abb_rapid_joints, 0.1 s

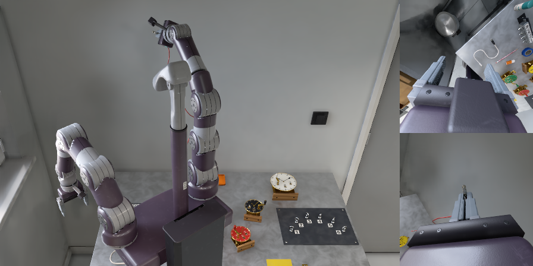R joints 13 -5 -10 75 2 51 118, 460 -273 1003, 91 -19 -36, 20 -55 81, 7. L joints 5 33 22 101 0 24 -5, 439 225 335, 0 0 -100, 0 -100 0, 94. Torso joints 975. Base. Camera -869 563 1645, 64 -50 -59, -61 -79 1
T_ROB_R: MoveAbsJ [13.4,-4.7,-10.0,74.9,1.7,50.8,118.1], vmax, fine, tool0;
T_ROB_R: g_MoveTo 6.5;
T_ROB_L: MoveAbsJ [5.0,33.0,22.3,100.8,0.1,23.9,-5.1], vmax, fine, tool0;
T_ROB_L: g_MoveTo 94.0;
Set_torso [975.3];
Set_base [0.0,0.0,0.0];

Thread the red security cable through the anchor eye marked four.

T_ROB_R: MoveAbsJ [14.9,-4.9,-9.9,75.2,3.7,50.7,116.4], vmax, fine, tool0;
T_ROB_R: g_MoveTo 0.3;
T_ROB_L: MoveAbsJ [4.5,32.6,22.5,101.3,-0.3,23.6,-4.2], vmax, fine, tool0;
Set_base [-6.3,-17.6,-0.8];
